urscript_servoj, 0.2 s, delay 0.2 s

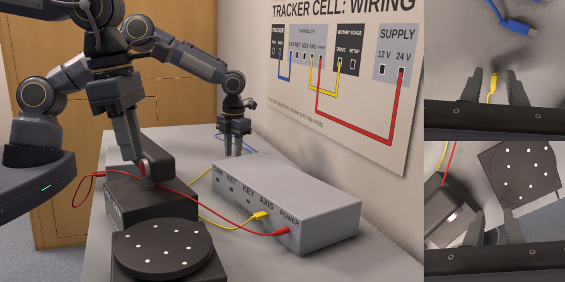R joints -23 36 -10 71 -15 69 4, 575 -118 221, 17 4 -98, 24 -97 1, 27. L joints 22 49 1 62 -22 64 48, 572 429 30, 0 0 -100, 87 -50 0, 33. Torso joints 524. Base. Camera 900 -596 415, -35 89 -30, 93 36 0
servoj([-0.4038, 0.6257, -0.1720, 1.2322, -0.2617, 1.2109, 0.0739]) # right
rq_move(193) # right
servoj([0.3829, 0.8486, 0.0221, 1.0753, -0.3864, 1.1106, 0.8341]) # left
rq_move(179) # left
set_torso([0.524])
set_base([0.000, 0.000, 0.0000])

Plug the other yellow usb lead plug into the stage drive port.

servoj([0.3894, 0.8739, 0.0172, 1.0798, -0.3875, 1.0772, 0.8352]) # left
